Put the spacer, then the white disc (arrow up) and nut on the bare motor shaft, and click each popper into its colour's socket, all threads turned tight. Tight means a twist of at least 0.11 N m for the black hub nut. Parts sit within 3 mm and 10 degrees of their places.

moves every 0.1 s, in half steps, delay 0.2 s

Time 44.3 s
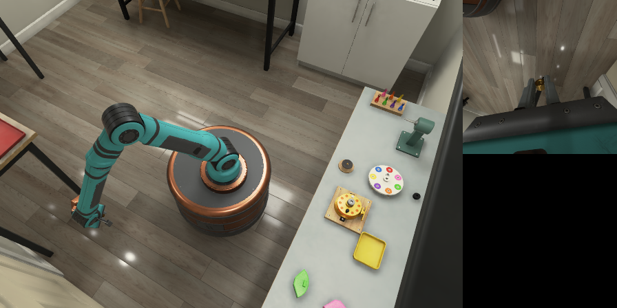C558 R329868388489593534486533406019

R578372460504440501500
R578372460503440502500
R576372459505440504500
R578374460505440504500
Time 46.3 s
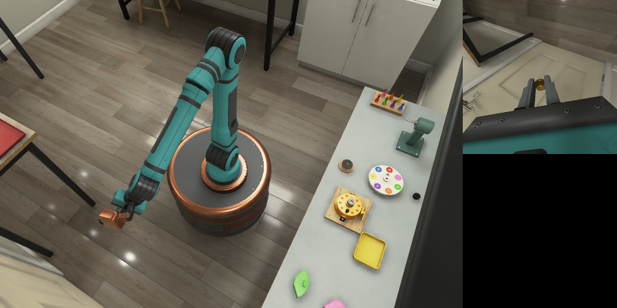C558 R389770353436576486577563491019

R581382457499460517500
R572398461494468513500
R563414466493478509500
R546440475492486507500
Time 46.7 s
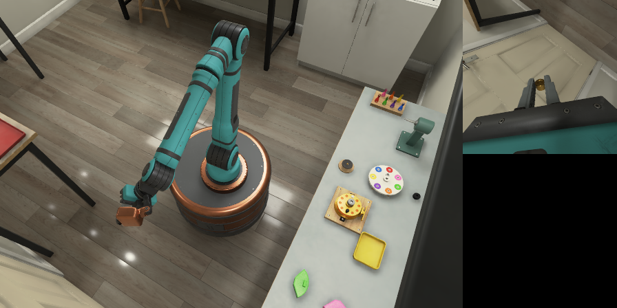C558 R403749345434568469568572512019

R531460484495492503500
R516478492
hold
hold
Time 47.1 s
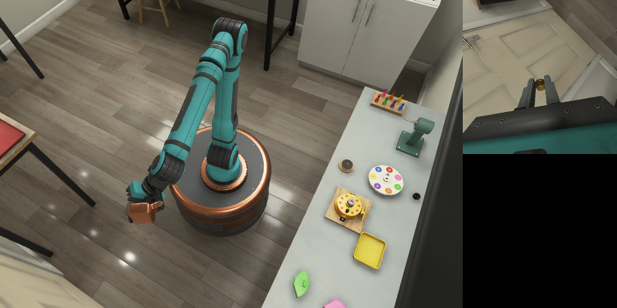C558 R410741342434565463565574515019

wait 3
R498500503
hold
R498500503
hold
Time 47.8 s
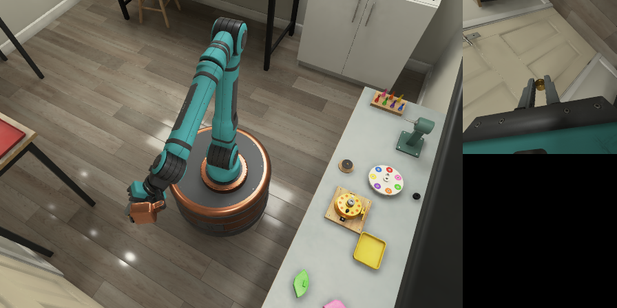C558 R410741342434565463565574515019

hold
B500502501
B500506503
B500513506
B500521509
B500529513
